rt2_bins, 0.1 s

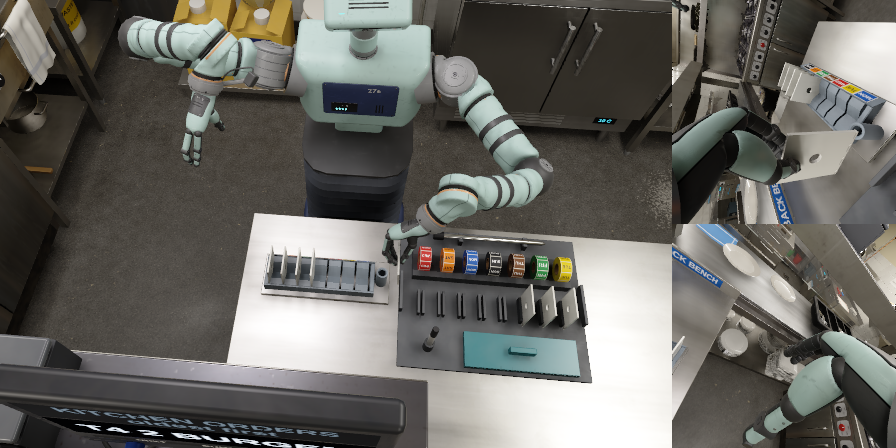R 396 -300 363, 0 0 -100, 92 -39 0, 81, tips 13 -10 103, 18 89 104, 3 90 105. L 542 107 194, 42 1 -91, 0 100 1, 0, tips 12 -33 104, 20 -45 105, 5 -46 105. Base. Camera 1071 10 1249, -50 -4 -87, -8 100 0

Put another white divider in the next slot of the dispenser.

0 128 128 128 128 128 128 0 128 128 128 128 128 128 128 128 128 126 108 128 128 130 128 255 128 128 128 128 128 128 128 128 128 128 128 128
